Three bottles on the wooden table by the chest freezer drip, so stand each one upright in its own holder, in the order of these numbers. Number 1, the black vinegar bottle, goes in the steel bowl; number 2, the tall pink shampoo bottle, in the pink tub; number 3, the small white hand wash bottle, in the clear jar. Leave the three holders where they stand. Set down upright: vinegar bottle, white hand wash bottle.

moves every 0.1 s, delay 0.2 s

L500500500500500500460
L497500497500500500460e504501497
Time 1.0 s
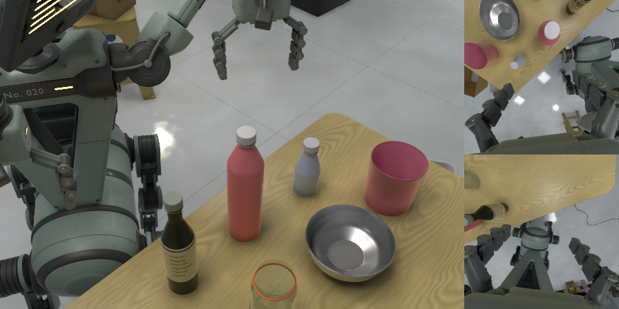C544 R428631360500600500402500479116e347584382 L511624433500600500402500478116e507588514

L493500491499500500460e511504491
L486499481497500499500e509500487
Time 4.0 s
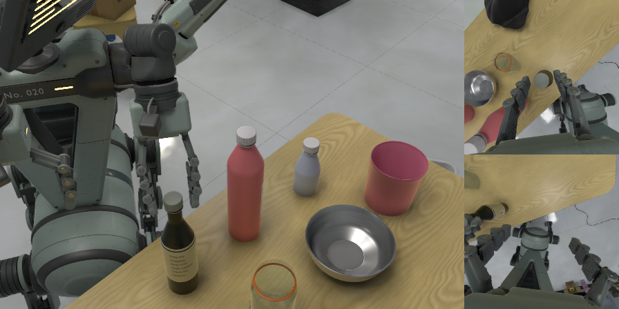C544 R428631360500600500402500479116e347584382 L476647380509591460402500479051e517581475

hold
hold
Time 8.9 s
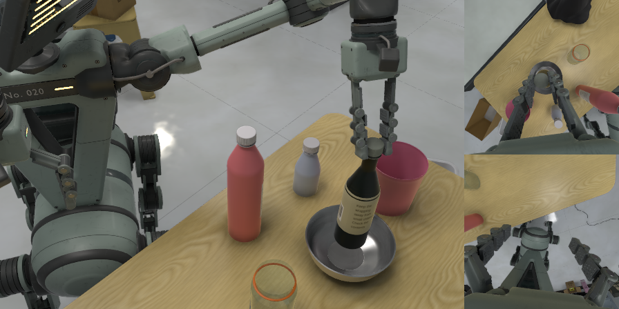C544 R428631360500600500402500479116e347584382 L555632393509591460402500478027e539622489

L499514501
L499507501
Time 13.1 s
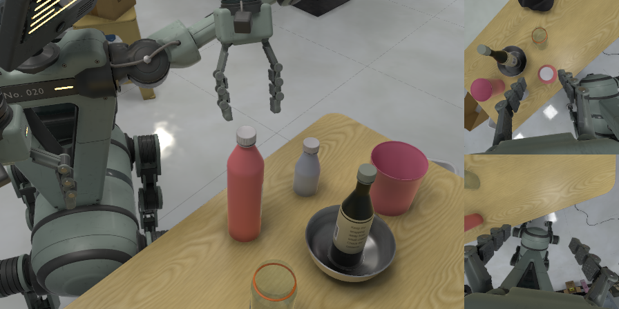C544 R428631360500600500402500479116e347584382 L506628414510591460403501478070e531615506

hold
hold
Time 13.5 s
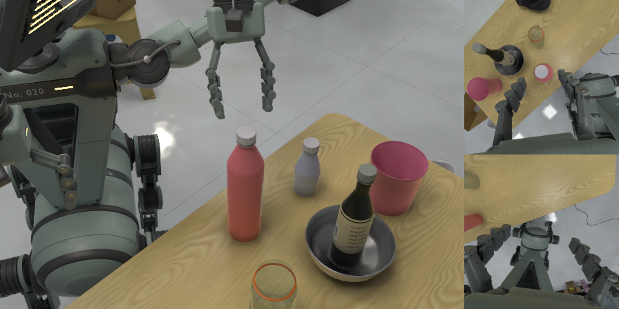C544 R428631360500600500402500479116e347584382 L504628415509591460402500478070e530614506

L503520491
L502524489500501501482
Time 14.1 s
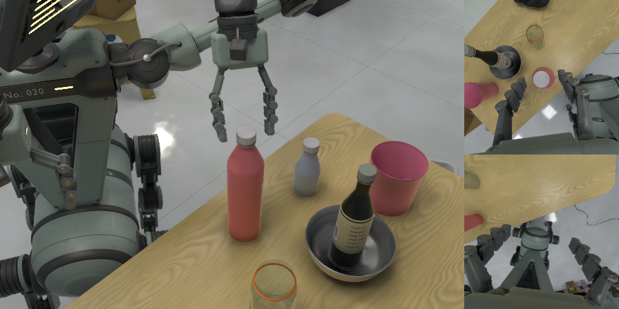C544 R428631360500600500402500479116e347584382 L505638410508591460402499479069e534621502

L500500500
L500500500500500500474
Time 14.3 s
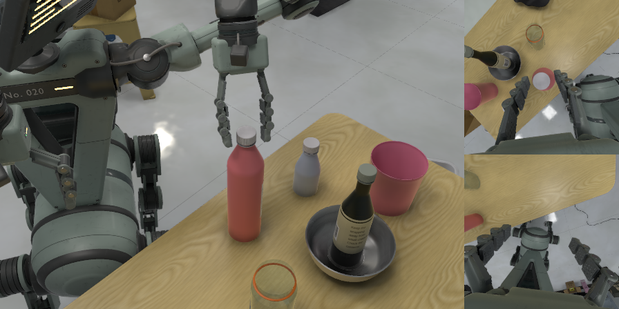C544 R428630360500600500402500479116e347584382 L506639410508591460402499479051e535622502

hold
L500500500
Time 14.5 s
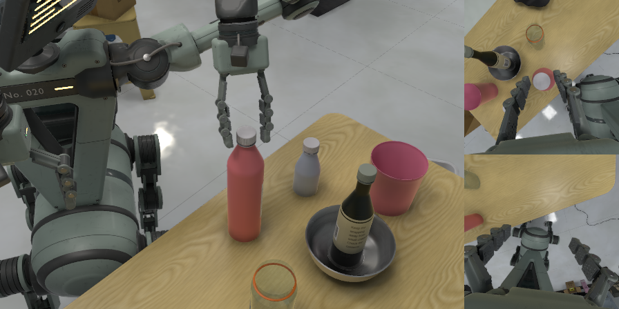C544 R428631360500600500402500479116e347584382 L506639410508591460402499479052e535622502

hold
hold
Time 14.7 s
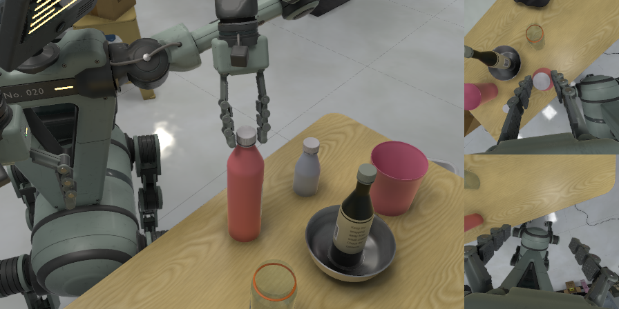C544 R428630360500600500402500479116e347584382 L506639410508591460402499479035e535622502

hold
hold
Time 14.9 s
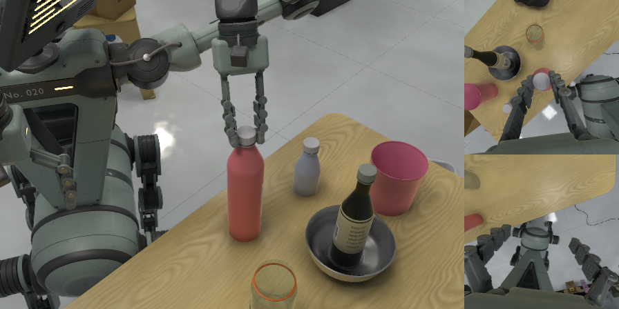C544 R428631360500600500402500479116e347584382 L506639410508591460402499479032e535622502

L500500500500500500492
hold
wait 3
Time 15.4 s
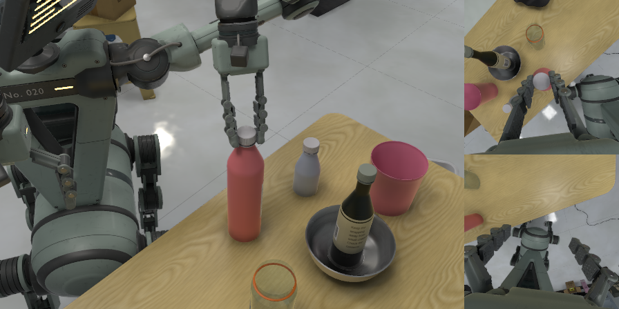C544 R428631360500600500402500479116e347584382 L506639410508591460402499479032e535622502

hold
hold
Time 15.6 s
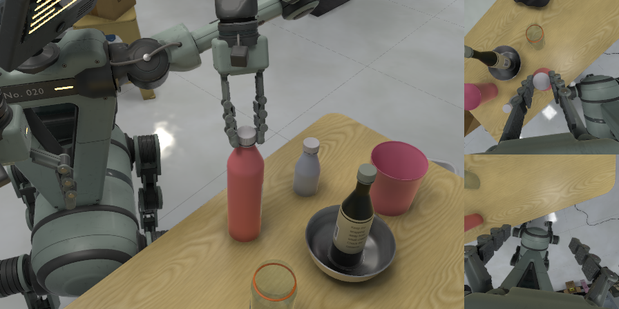C544 R428631360500600500402500479116e347584382 L506639410508591460402499479031e535622502

L500495500
L500489501
L503479501
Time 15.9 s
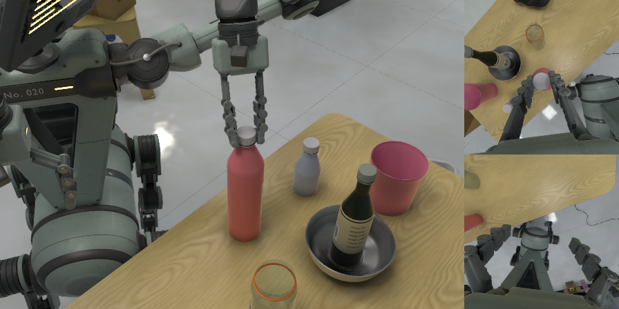C544 R428631360500600500402500479116e347584382 L506639410508592460402499479031e535622502

L508471503
L519464505
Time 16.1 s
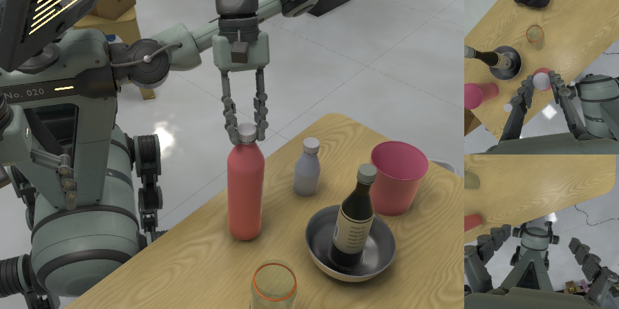C544 R428631360500600500402500479116e347584382 L506637410508592461402499479031e534620502

L528462508
L535464510e491487509
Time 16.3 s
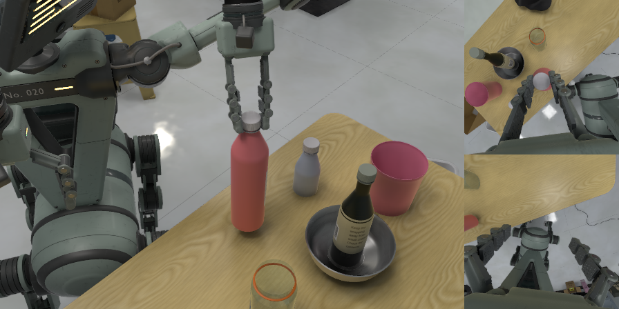C544 R428631360500600500402500479116e347584382 L508630411507592461402499479031e533617503

L539468510e486482513
L542471511e483479514
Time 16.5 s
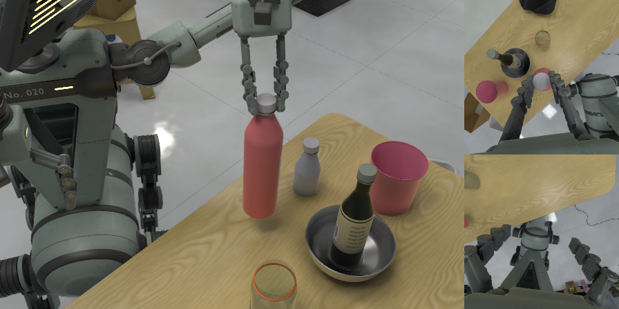C544 R428631360500600500402500479116e347584382 L515622412507592461402498480031e531614504

L543474512e486482510
L544477512e486482507
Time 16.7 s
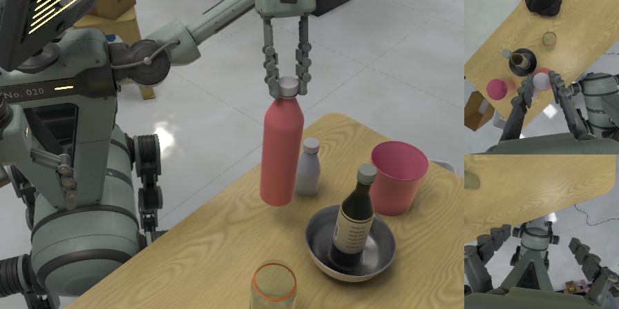C544 R428631360500600500402500479116e347584382 L524615415507592460402498480031e529611506

L546480512e490485502
L547483512e495489497
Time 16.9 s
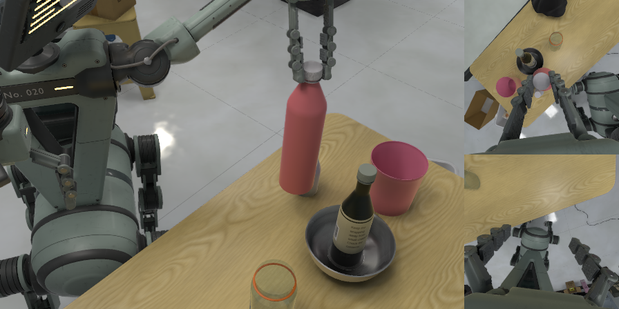C544 R428630360500600500402500479116e347584382 L534610417507592460402498480031e526607508

L548486512e493486497
L549490513e495488494
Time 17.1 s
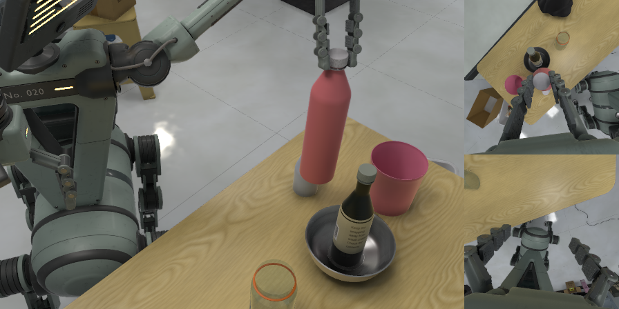C544 R428631360500600500402500479116e347584382 L544606420507592460402498480031e523604509

L549493513e501493490
L549496513e505496486
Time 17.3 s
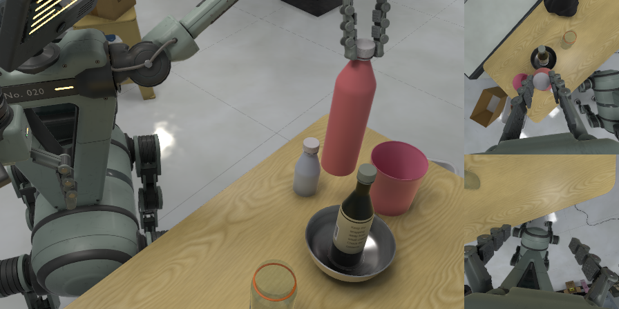C544 R428631360500600500402500478116e347584382 L555604423507592460402498480031e522601508

L547498512e505496485
L541499510e504496484
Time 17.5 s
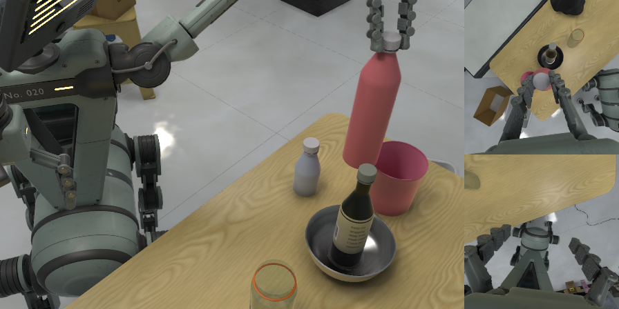C544 R428630360500600500402500478116e347584382 L566603426507591460402498479031e523599505

L533499508e503495485
L523499506
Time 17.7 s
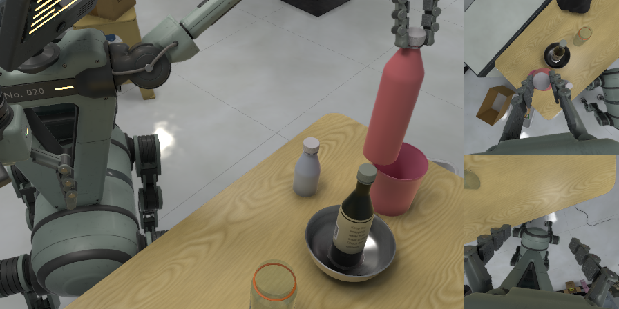C544 R428630360500600500402500478116e347584382 L576602428507591460402498479031e524599502

L514499504
hold
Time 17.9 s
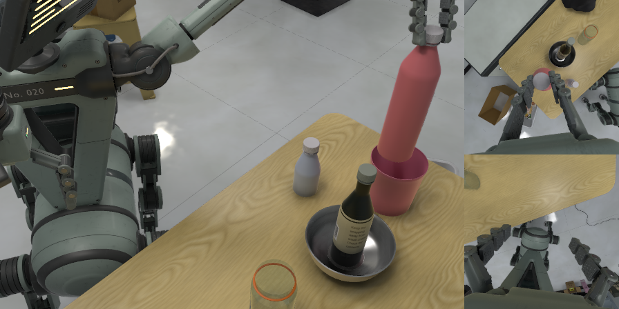C544 R428631360500600500402500479116e347584382 L583603430507591460402499479031e525597498

L501498500
hold
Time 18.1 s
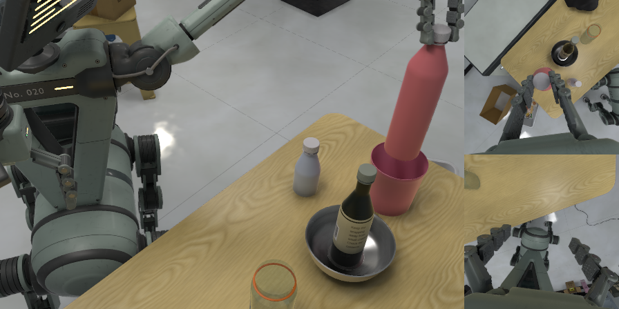C544 R428631360500600500402500479116e347584382 L585603431508591460402499479031e525597496

hold
hold
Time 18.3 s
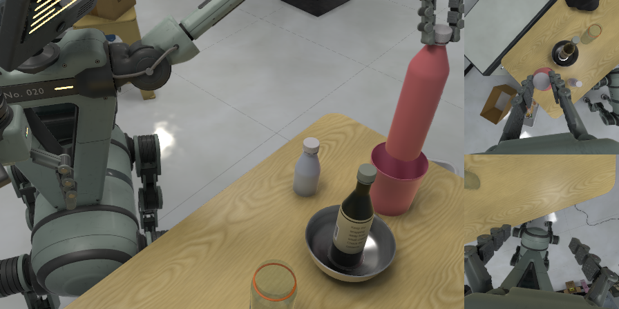C544 R428631360500600500402500479116e347584382 L585603430508591460402499479031e525597496

hold
hold
L498498500
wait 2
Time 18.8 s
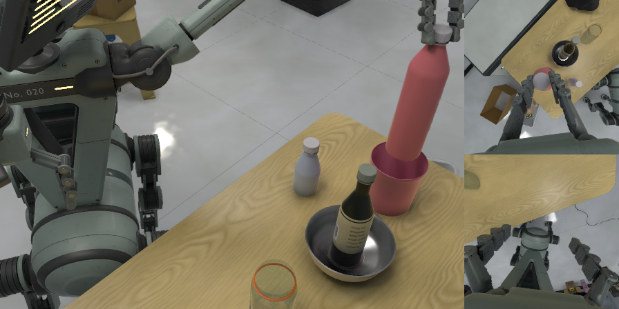C544 R428631360500600500402500479116e347584382 L585603430508591460402499479031e525597496

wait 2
L500502500
L500507500
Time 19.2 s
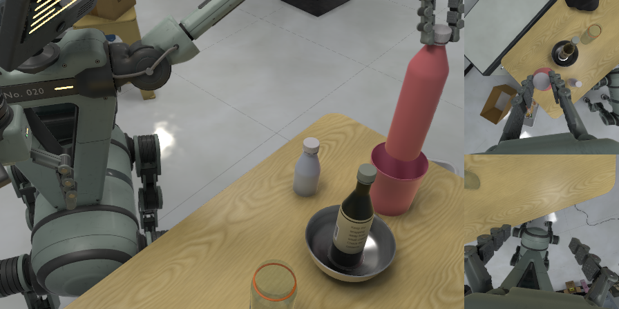C544 R428631360500600500402500479116e347584382 L585603430508591460402499479031e525597496

L501516501
L501524501
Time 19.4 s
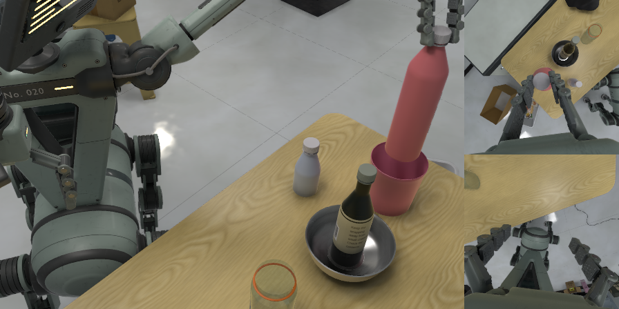C544 R428631360500600500402500479116e347584382 L585604430508591460402499479031e526597497

L500532501
L499536501e507528516
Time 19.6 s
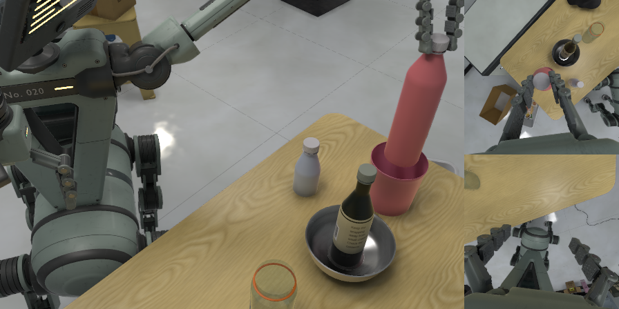C544 R428631360500600500402500479116e347584382 L585608430508591460402499479031e527600499

L499538501e505526515
L499537501e503525514
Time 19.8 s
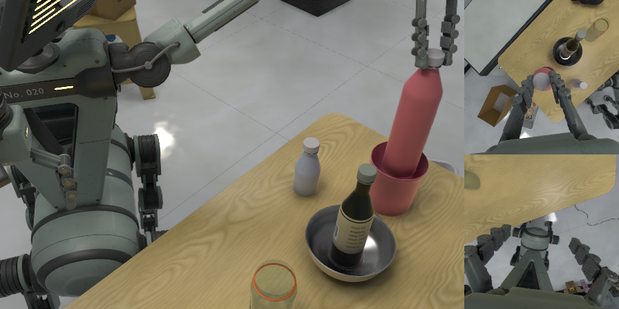C544 R428631360500600500402500479116e347584382 L585616430508591460402500479031e529607502

L499532501e501521513
L499526501e499514511
